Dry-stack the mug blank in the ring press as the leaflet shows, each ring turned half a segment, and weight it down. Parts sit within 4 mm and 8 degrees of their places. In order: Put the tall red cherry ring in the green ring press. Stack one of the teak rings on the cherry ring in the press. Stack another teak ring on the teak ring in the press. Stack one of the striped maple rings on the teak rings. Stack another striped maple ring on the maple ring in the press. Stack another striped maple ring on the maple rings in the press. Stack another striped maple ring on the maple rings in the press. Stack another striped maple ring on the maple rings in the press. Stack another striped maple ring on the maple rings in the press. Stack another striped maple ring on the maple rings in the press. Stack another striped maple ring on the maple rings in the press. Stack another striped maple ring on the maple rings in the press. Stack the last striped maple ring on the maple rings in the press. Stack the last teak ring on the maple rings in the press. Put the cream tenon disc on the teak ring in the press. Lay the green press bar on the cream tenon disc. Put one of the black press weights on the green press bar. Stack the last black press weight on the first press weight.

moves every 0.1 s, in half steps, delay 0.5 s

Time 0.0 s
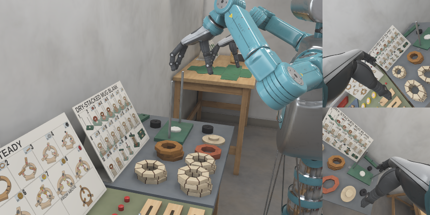C518 R570567617500600500410500543096t515488623i521606624m504606625e620523674 L526553518500600500590500457096t515512623i521394624m504394625e576550458

hold
B500497503
B501490512
B502479525
B502469537
B503460547
B504453555
B506447563
B507442569
B507439573
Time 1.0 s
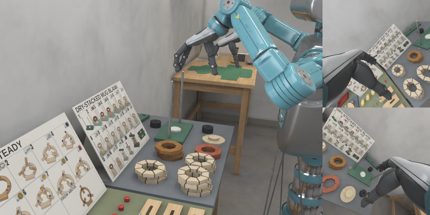C518 R569567618500600500408500538096t515488623i521606624m504606625e618523677 L531554517500600500592500462096t515512623i521394624m504394625e582550460

B507438575
B507438574
B507440572
B507444567
B506449561
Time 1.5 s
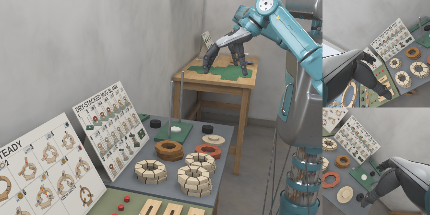C518 R568567623500600500401500516096t515488623i521606624m504606625e602523691 L555554516500600500599500485096t515512623i521394624m504394625e616550471

B504455553
B503463544
B502473533
B502483522
B501492510
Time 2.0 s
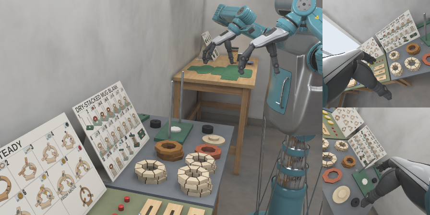C518 R565567629500600500401500488096t515488623i521606624m504606625e579523703 L582553522500600500599500512096t515512623i521394624m504394625e653550496

hold
hold
hold
hold
hold
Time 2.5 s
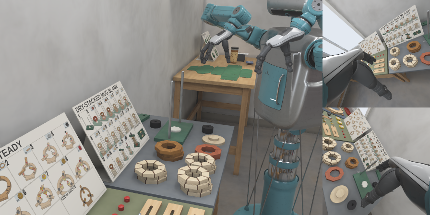C518 R563567631500600500403500475096t515488623i521606624m504606625e565523707 L594553527500600500597500526096t515512623i521394624m504394625e670550513

R500502500 L500502500
R500512500e495516498 L500512500e496514498
R498528499e489536495 L498528499e494530499
R496542498e485548494 L496542498e499536497
R498548499e485552494 L496548498e509532500
R500548500501500498500e485552494 L500548500e509532500
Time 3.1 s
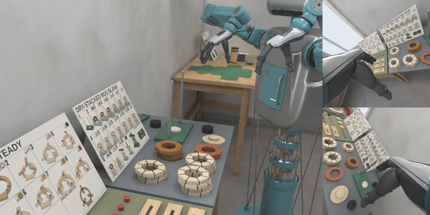C518 R563567631500600500403500475096t515488623i521606624m504606625e564523707 L594553527500600500597500525096t515512623i521394624m504394625e671550514

R500546500e485550494 L502546501501500498500e507536499
R498542499e487546494 L500544500e506534501
R500542500e485548494 L498544499e513528501
R502538501e487544494 L500540500e512526503
R500538500e487542494 L500536500e512522503
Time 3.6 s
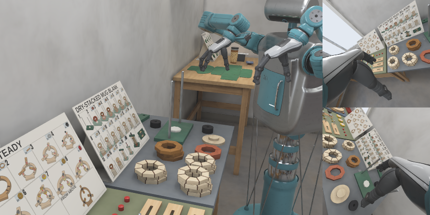C518 R563577630500600500403500475096t515488623i521606624m504606625e562532706 L593563527500600500597500526096t515512623i521394624m504394625e671557514

R500536500e487540494 L500534500e517516505
R500536500e487540494 L500536500e519514506
R502538501e486542492 L502538501e520514509
R502534501e484544491 L503534499499500502500e518520510
R502522501499500502500e489536491 L503524499e512518507
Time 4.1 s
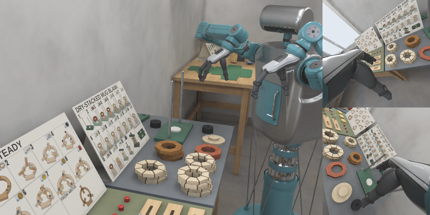C518 R562588630501600500403501475096t515488623i521606624m504606625e558545704 L593574527501600500597499526096t515512623i521394624m504394625e674565514

L504508502e508504506
hold
hold
hold
hold
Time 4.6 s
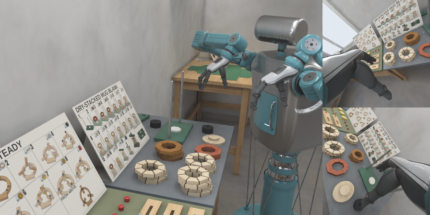C518 R563598631501600500403501475096t515488623i521606624m504606625e554556702 L593584527500600500597500525096t515512623i521394624m504394625e678569515

hold
R501498487500498500500t500505501i500495501m500494500e507486490
R504500471t500511501i500489501m500489500e512470483
R504528456500494500500t500511501i500488501m500488500e516468470
R503562444500492500500t500512500i500489500m500488500e503500458
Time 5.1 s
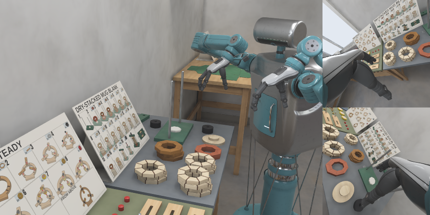C518 R563598631500600500403500475096t515488623i521606624m504606625e554558702 L594584527500600500597500526096t515512623i521394624m504394625e679570516

R502580440500488500500t500512500i500489500m500488500e495528447
R503586438498486499500t500512500i500489500m500488500
R502586435497486501500t500512500i500489500m500488500
R504586436497486501500t500502500i500499500m500499500e496560446
R507588435500486500500t501511499i500494499m500497499e497568448
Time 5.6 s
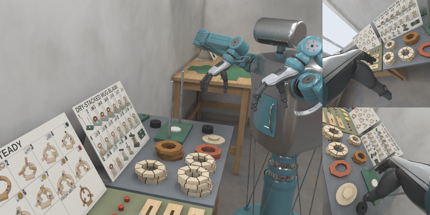C518 R563602624500600501404500472080t515499624i521593626m504595625e555553698 L594584527500600500597500526096t515512623i521394624m504394625e679570516

R504588436498486499500t500502500i500495500m500496500
R503586438497486501500t500503500i500495500e506574452
R503578444497490501500t500503500i500497500m500499500e508588462
R504566460500494500500t501515498i500491499m500497499e508588473
R502552475500496500500t500501500i500499500m500499500e508574486
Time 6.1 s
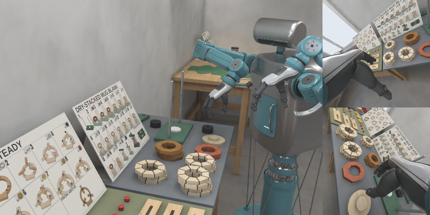C518 R564624607500600500408500460052t515513624i521581626m504581625e554564683 L594584527500600500597500526096t515512623i521394624m504394625e679570516

R501534487t499496500i500503500e504552495
R500518496e502530501
R501508498497500501500e501516503
hold
hold
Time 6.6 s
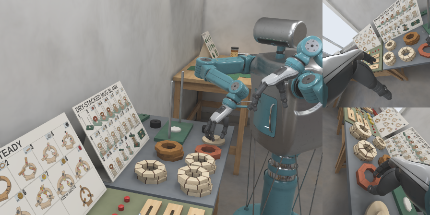C518 R565642594500600501412501453037t516522624i521572625m504576625e556584672 L594584527500600500597500526096t515512623i521394624m504394625e679570516

hold
R499520502t500502500i500498500m500497500e501524503
R499538502t500508500i500492500m500492500e504546506
R499538502t500511500i500489500m500488500e507548505
R500524500t500511500i500488500m500488500e507532505
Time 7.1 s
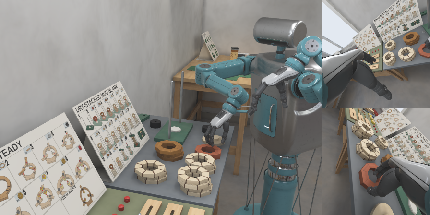C518 R565647592500600500412500452042t515519624i521575625m504576625e557592671 L594584527500600500597500526096t515512623i521394624m504394625e679570516

R500512500t500508500i500495500m500495500e504516502
Rt500498500i500499500m500499500e502506501
Rt501509497i500494498m500497498
Rt502519493i499487495m500493496
Rt503527490i499483494m500490496
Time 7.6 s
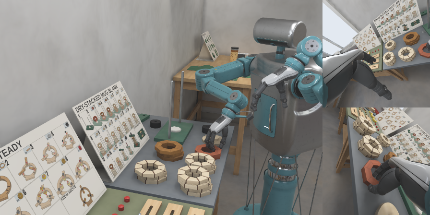C518 R565654593500600500412500452024t515527624i521566625m504566625e558599672 L594584527500600500597500525096t515512623i521394624m504394625e679570516

hold
Ri499483494
R498494504
R494484508500502500500m501490496
R486476522500508500500
R475470542500516500500
